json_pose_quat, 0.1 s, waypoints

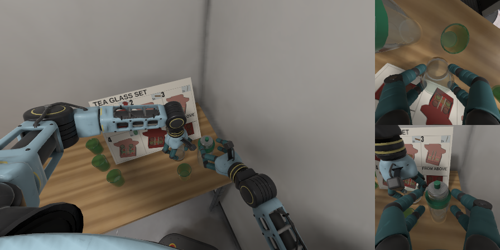R 461 11 179, 65 61 -45, 68 -73 -2, 53, tips 18 -36 132, 19 33 132, -19 34 131, -19 -33 131. L 462 146 100, -1 1 -100, -89 45 1, 39, tips 20 27 130, 19 -28 131, -19 -29 131, -19 28 131. Base. Head 16 52. Camera 148 2 721, 58 18 -80, 28 -96 -2
{"right": {"position": [0.461, 0.011, 0.179], "rotation": [0.199, -0.795, -0.306, -0.485], "gripper": 0.053, "thumb": [0.018, -0.036, 0.132], "index": [0.019, 0.033, 0.132], "middle": [-0.019, 0.034, 0.131], "ring": [-0.019, -0.033, 0.131]}, "left": {"position": [0.462, 0.146, 0.100], "rotation": [0.003, 0.525, -0.851, -0.005], "gripper": 0.039, "thumb": [0.020, 0.027, 0.130], "index": [0.019, -0.028, 0.131], "middle": [-0.019, -0.029, 0.131], "ring": [-0.019, 0.028, 0.131]}, "base": [0.000, 0.000, 0.000], "head": [0.284, 0.907]}

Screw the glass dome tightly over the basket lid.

{"right": {"position": [0.441, -0.009, 0.104], "rotation": [0.237, -0.685, -0.245, -0.645], "gripper": 0.086, "thumb": [0.018, -0.051, 0.131], "index": [0.019, 0.051, 0.131], "middle": [-0.019, 0.051, 0.131], "ring": [-0.019, -0.051, 0.131]}, "left": {"position": [0.478, 0.105, 0.222], "rotation": [-0.009, 0.779, -0.626, -0.034], "gripper": 0.025, "thumb": [0.019, 0.003, 0.122], "index": [0.019, 0.008, 0.115], "middle": [-0.019, 0.008, 0.115], "ring": [-0.019, -0.009, 0.114]}, "base": [0.000, 0.000, 0.001], "head": [0.294, 0.911]}
